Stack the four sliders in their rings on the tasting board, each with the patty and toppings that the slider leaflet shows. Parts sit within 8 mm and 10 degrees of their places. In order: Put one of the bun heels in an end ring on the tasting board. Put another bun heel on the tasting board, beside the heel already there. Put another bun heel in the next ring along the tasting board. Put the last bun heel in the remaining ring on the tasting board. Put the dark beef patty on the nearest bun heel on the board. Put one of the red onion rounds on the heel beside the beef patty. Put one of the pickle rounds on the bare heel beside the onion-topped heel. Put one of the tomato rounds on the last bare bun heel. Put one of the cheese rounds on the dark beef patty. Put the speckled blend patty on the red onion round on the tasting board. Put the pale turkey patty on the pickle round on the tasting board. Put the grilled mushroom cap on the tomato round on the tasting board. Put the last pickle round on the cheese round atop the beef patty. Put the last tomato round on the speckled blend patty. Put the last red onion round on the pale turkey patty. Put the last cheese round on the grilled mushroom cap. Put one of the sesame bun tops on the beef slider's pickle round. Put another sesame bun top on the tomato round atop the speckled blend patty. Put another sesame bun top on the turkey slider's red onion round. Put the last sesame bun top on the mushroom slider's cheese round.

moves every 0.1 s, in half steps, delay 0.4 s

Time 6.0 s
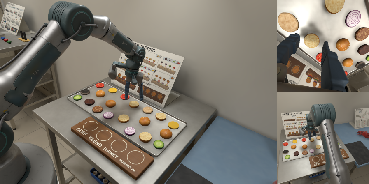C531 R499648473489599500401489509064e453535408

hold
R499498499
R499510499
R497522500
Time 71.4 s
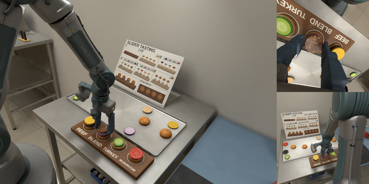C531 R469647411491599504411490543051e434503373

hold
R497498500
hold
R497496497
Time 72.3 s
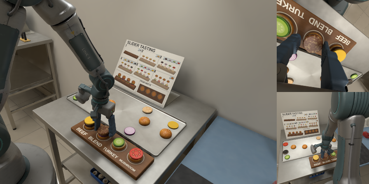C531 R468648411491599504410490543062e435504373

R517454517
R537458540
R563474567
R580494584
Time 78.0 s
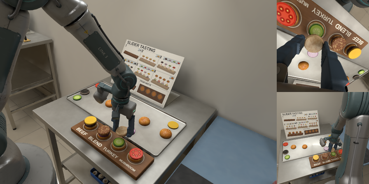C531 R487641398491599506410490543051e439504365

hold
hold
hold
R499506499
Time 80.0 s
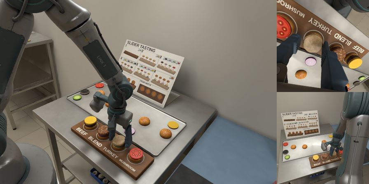C531 R486648397491599505411489543062e443506367

R453464569500462500500
R440484593500456500500
R434498604500452500500
R433504606501450501500
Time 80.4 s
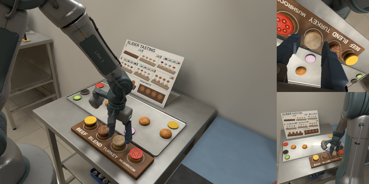C531 R483639401490599504407490534062e436502366

R433506606501450501500
R432506607501450501500
R433506609503450503500
R436506609503450503500
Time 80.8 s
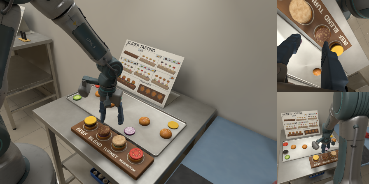C531 R471638419490600500401490505061e431503376

R439506609501450501500
R437506610501450501500
R439508611503450503500
R442508611504450501500
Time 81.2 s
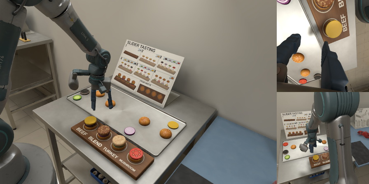C531 R455640445491599496407490465062e427508389

R443508613503450500500
R444510609501452501500
R451518596501458501500
R463524576501466501500
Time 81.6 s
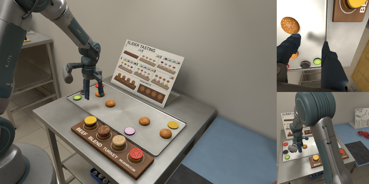C531 R444641465492599492423489437061e423516404

R479526547503476500500
R490522521503486500500
R497512506503494500500
R500502500501498501500
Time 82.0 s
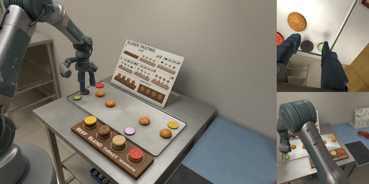C531 R433644487495599490448489415062e418527418

hold
hold
hold
R499498499
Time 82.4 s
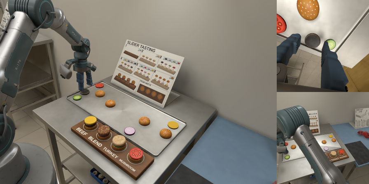C531 R430648492496599490457490411062e417530421

hold
R500500500
hold
R500498497
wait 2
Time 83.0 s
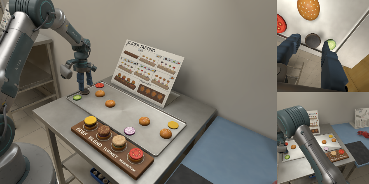C531 R431649492495599490457489411062e418530421

R499510499
R500522497
R499534496
R499536496
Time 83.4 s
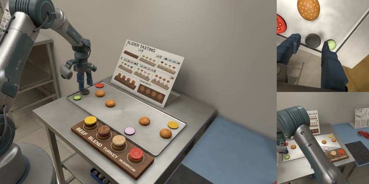C531 R431649492495599490457489411061e418530421

R499528496
R500516497501500499485
R500506500
R500502500
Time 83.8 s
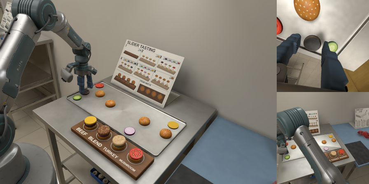C531 R431655492495599490457489411062e418533423

R499500501
R500498500
hold
hold
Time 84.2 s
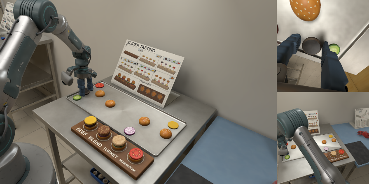C531 R431658492496599491457490411054e418534424

R500498497500500500494
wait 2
R499482499
R500462494
R509438480
R523430461500502500500
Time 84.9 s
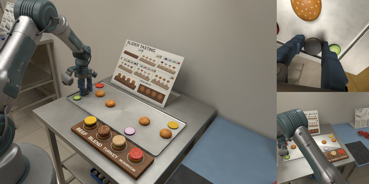C531 R431658492496600491457490410052e418534424

R541440431
R558462403499502501500
R567480389499502501500
R570488386497504500500
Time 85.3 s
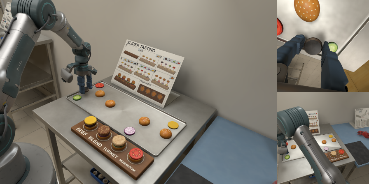C531 R433647488496600492456490411052e419527418

R568492387
R568492387499502499500
R567492386499502499500
R568490384
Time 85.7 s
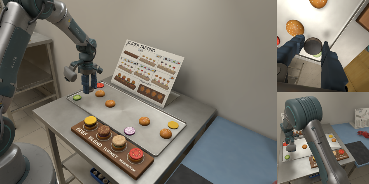C531 R445642470494600492455490411052e424516404

R568490387499502499500
R568492387499504499500
R568492387
R567492386497502500500
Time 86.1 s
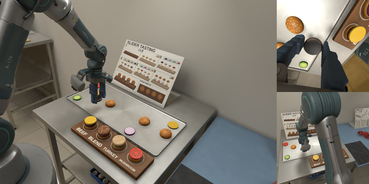C531 R462641443494599492453490412052e430509390

R570490386499502499500
R570490386497504497500
R568490387
R568492387499502499500
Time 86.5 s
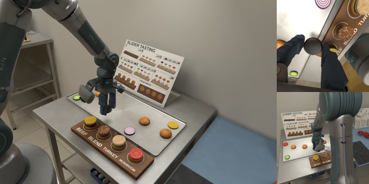C531 R476639423494600492451490413052e435506378

R570494386499502499500
R570496389
R560506401496502499500
R547516420
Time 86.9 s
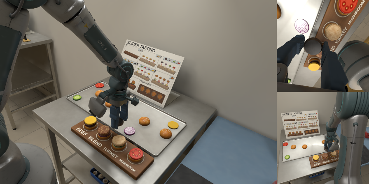C531 R491638399494600492450490414052e440504368

R531522449499502499500
R517520475
R506512492
R500504497
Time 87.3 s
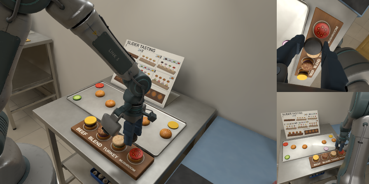C531 R505639378494599492448490415052e447506360

hold
hold
R499506499
R499514499
